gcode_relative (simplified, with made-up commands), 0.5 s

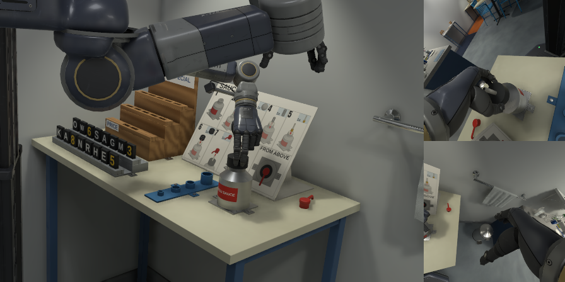R 491 63 435, 0 0 -100, 100 0 0, 96, tips 15 -12 123, 21 106 124, 4 106 125, -13 107 122, -28 104 102. L 469 300 141, 0 0 -100, 15 99 0, 51, tips 16 -14 124, 24 -79 125, 6 -80 125, -10 -43 56, -22 -42 51. Base. Camera 68 -1006 589, 23 93 -29, 97 -22 8

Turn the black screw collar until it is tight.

T2 G91 G1 X0.0 Y0.4 Z-0.4 A-0.1 B0.3 C-57.4 S35.6
